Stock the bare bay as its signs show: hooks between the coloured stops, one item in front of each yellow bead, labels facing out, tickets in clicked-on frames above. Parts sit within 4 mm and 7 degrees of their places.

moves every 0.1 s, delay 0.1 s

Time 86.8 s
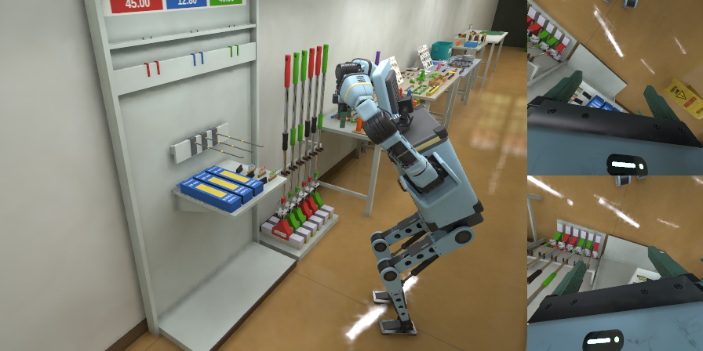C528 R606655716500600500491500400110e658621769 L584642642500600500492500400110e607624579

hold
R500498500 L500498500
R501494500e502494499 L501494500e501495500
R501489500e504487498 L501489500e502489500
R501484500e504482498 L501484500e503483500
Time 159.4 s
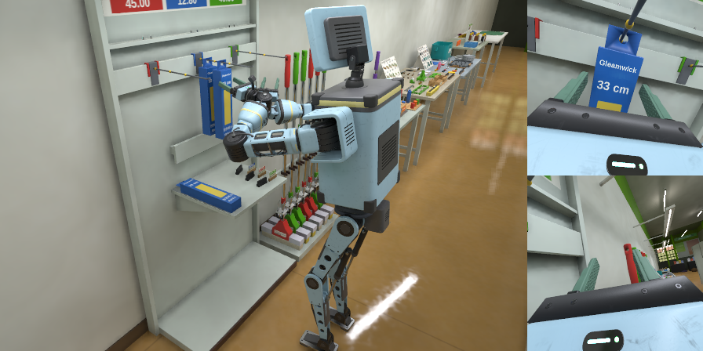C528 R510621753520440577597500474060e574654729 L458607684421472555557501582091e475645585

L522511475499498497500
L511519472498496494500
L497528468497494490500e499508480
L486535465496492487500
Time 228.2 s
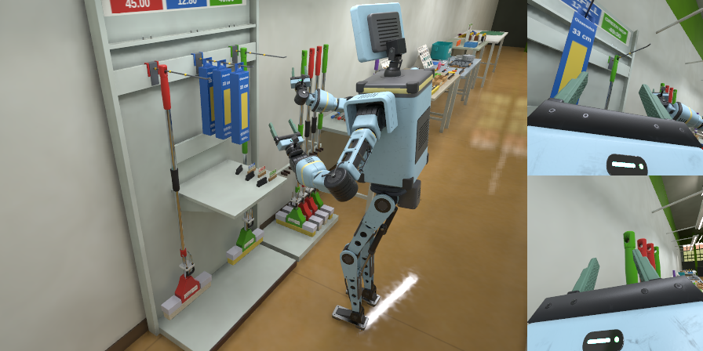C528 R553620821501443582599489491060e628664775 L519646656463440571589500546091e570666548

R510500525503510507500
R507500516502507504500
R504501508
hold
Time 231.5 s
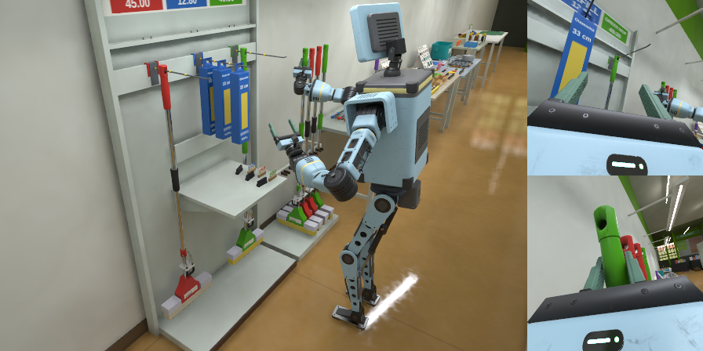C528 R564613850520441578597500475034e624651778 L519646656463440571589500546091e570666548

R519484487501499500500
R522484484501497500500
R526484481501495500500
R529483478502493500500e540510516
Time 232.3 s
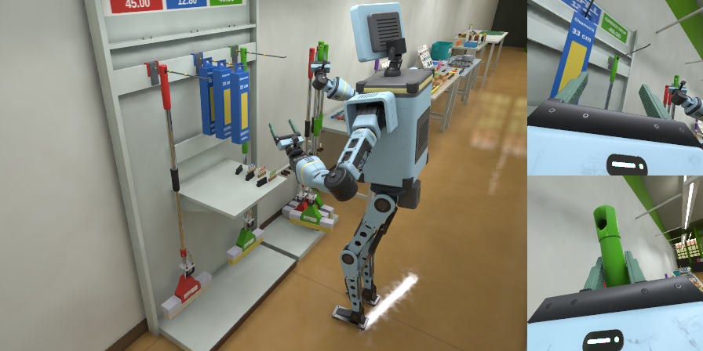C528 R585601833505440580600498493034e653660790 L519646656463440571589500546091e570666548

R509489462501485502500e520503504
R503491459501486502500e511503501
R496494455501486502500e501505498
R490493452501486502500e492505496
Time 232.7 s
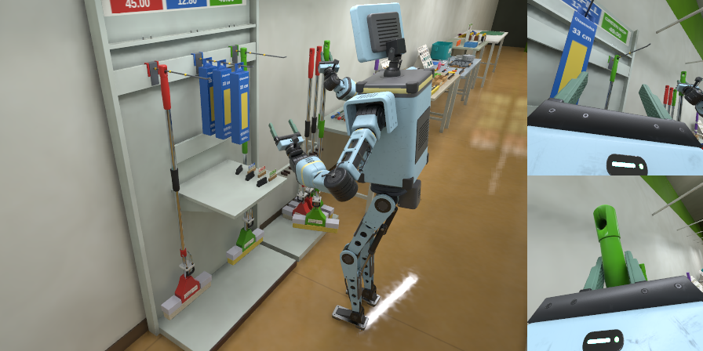C528 R588598816487440579599498514034e663662792 L519646656463440571589500546091e570666548

R484497450500487502500e483508493
R480498448500487501500e476509490
R479498447500487501500e473508489
R479499448501487500500
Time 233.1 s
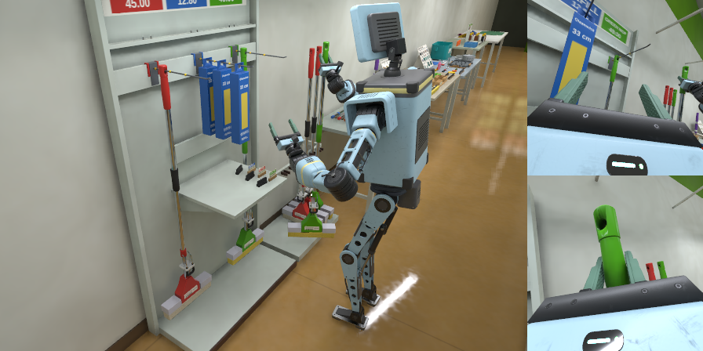C528 R583597797474440576595500532034e657665789 L519646656463440571589500546091e570666548

R480498448501487500500
R479498448501487500500
R479498449501487500500
R479498452501486500500e474502485
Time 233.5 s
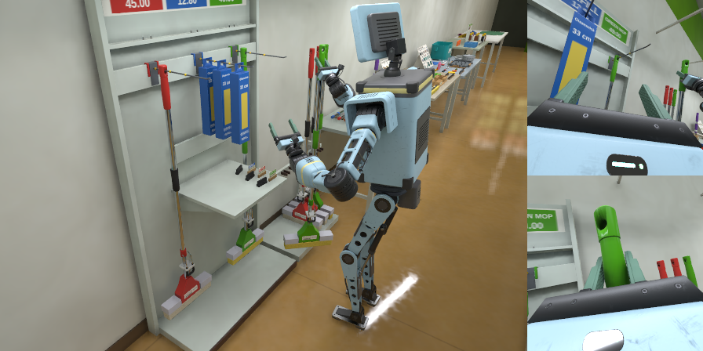C528 R573597771459440569586500552034e644669782 L519646656463440571589500546091e570666548

R479498455501485500500e477500486
R479498460500485500500e481500487
R478498463500484500500e484500489
R478498466501483500500e488499492
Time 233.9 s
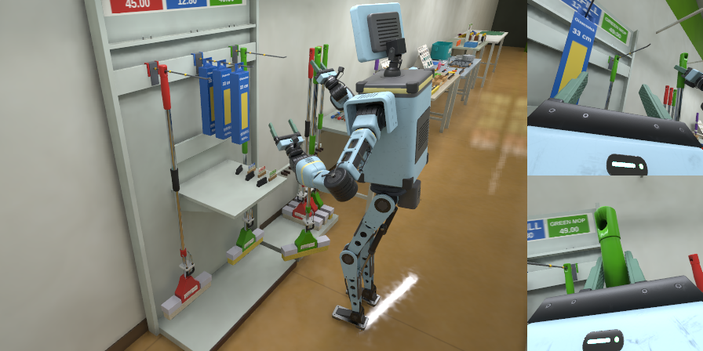C528 R564597752445440558572501569034e633670775 L519646656463440571589500546091e570666548

R478499470501483500500e492498496
R479498473501482499500
R480498476501483499500
R481499479501484499500
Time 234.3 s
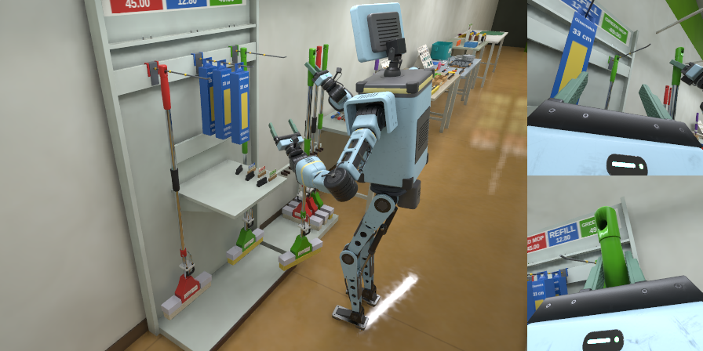C528 R555597739432440542551501586034e629669772 L519646656463440571589500546091e570666548

R483498482501486499500
R485498484501488499500
R489499487501490500500
R492499490501492500500
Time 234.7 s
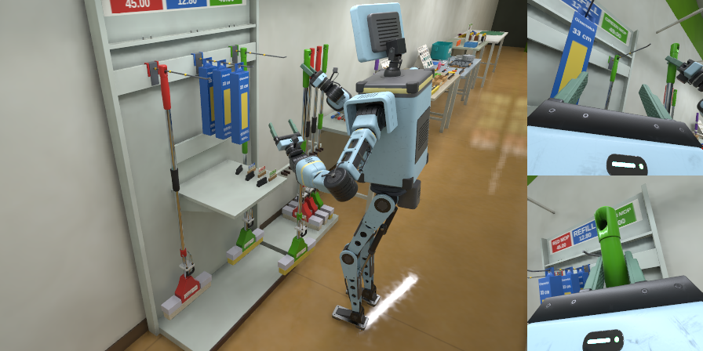C528 R547597731425440526533500594034e628668771 L519646656463440571589500546091e570666548

R494498494500495500500
R496498496500497499500
hold
hold
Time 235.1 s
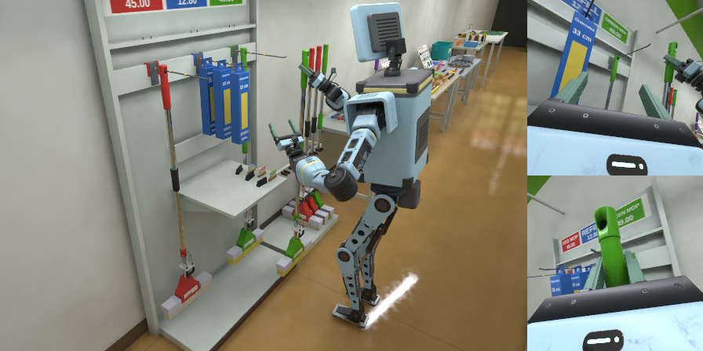C528 R545597728423440521526500597034e627668772 L519646656463440571589500546091e570666548

R500498500
hold
hold
B500505500
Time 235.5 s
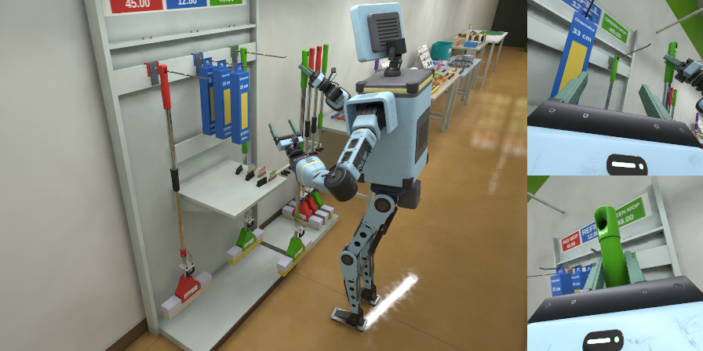C528 R545597728422440521526500597034e627668772 L519646656463440571589500546091e570666548

B501512500
R499498497500500501500 B501520500
B501526499
R498498498 B501530499
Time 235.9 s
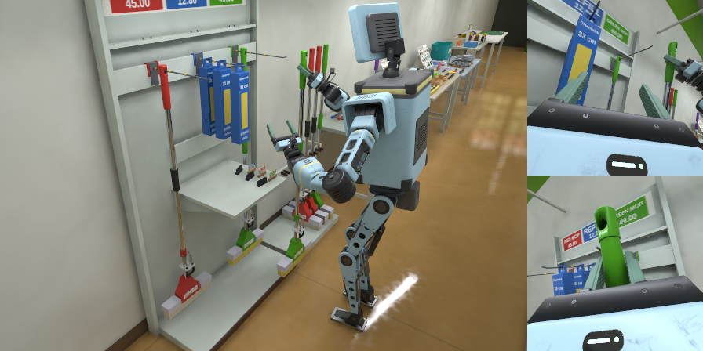C528 R542597724422440520526499597034e625667768 L515646652463440571589500546091e567666544

B502530499
B502527500
B501522500
B500515500
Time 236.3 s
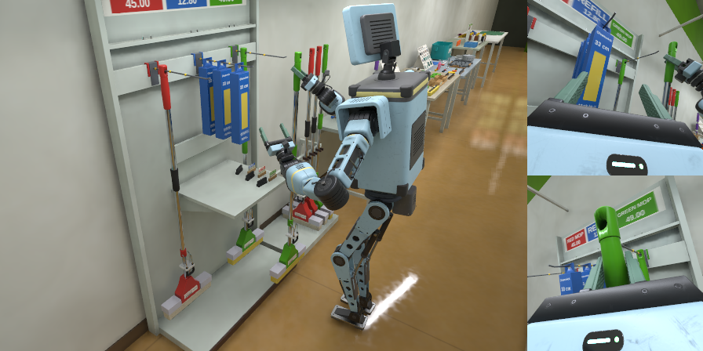C528 R535597714423440521526501596034e617668757 L508646642463440571589500546091e559666534

hold
R502498502502500499500
hold
hold
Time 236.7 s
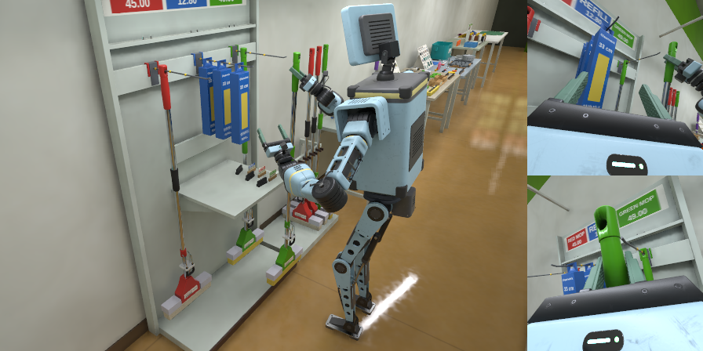C528 R533597711423440522526501596034e615668754 L506646639463440571589500546091e557666530

hold
hold
hold
R501498501498500501500
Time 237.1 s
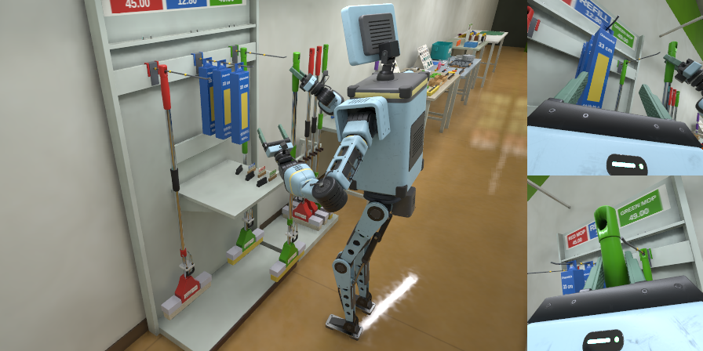C528 R533597711422440520526498596034e616667755 L506646639463440571589500546091e557666531

hold
R500498499499500501500
R499498500
R497498502
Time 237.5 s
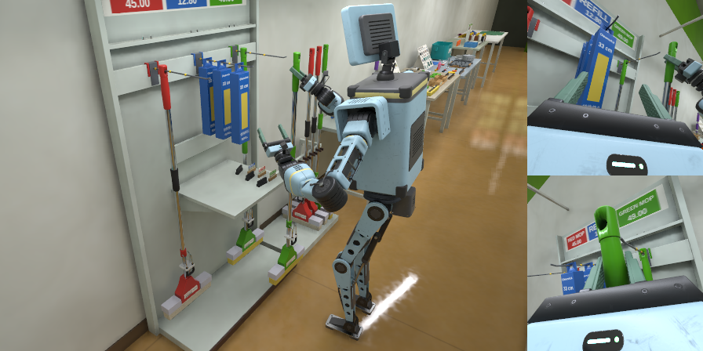C528 R533597711423440522526501596034e615668754 L506646639463440571589500546091e557666531

R494498504502500499500
R490498506
R487498508
R486498509501500499500
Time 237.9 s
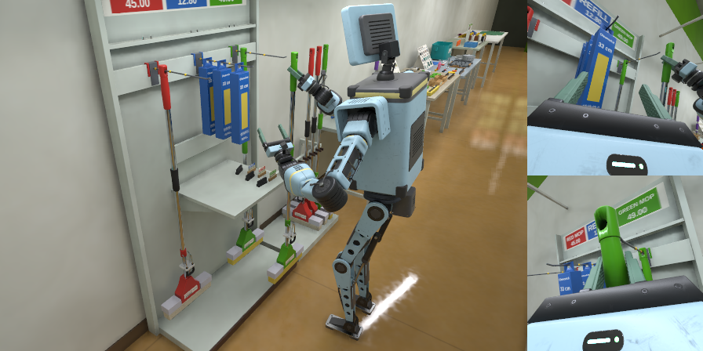C528 R530597714423440521526500597034e615667755 L506646639463440571589500546091e557666531

R487498509
R487498509499500500500
R487498509
R486499510498500500500
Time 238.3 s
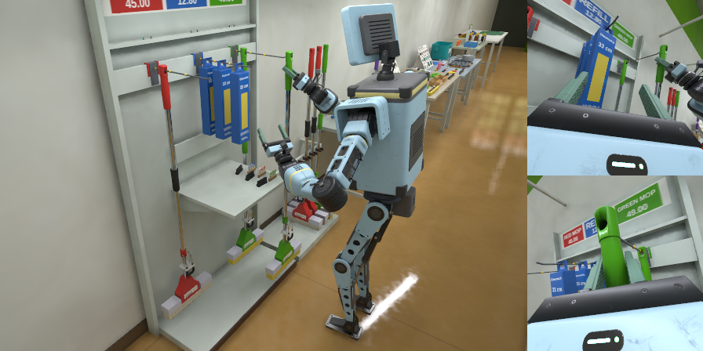C528 R524597718422441520526499596034e615666755 L506646639463440571589500546091e557666531

R484501511
R482501513
R481501514
R478500516
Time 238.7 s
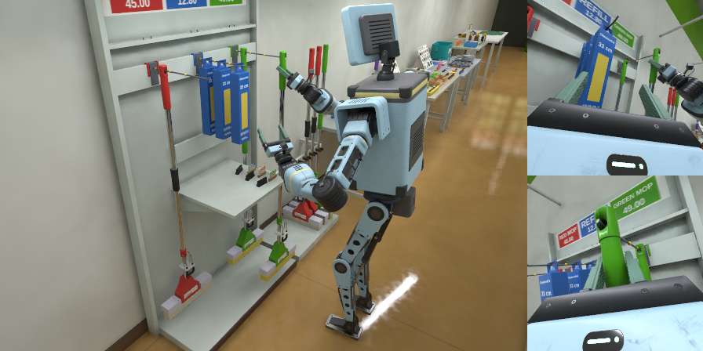C528 R516598723423441522526501597034e613665754 L506646639463440571589500546091e557666531

R474499518
R472498519
R472498520
R473498520e490489497
